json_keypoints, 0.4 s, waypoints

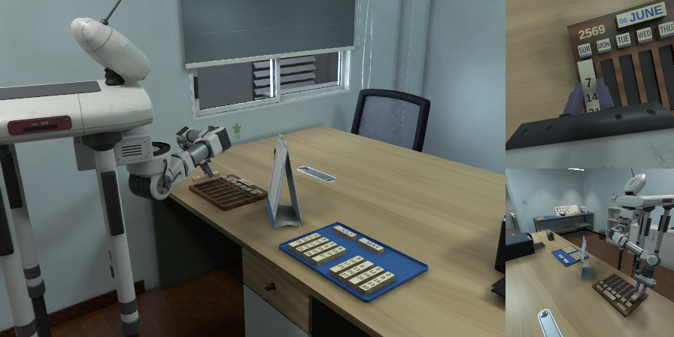R 581 610 817, 45 12 -88, 25 -97 0, 25. Base. Camera 64 -1351 1558, 33 88 -34, 93 -36 -3
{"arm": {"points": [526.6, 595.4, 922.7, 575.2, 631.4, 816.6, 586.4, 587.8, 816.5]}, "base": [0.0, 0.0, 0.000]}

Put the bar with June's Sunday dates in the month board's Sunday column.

{"arm": {"points": [528.3, 594.6, 916.8, 577.4, 627.4, 810.6, 586.9, 590.5, 810.4]}, "base": [-0.1, 0.5, 0.000]}
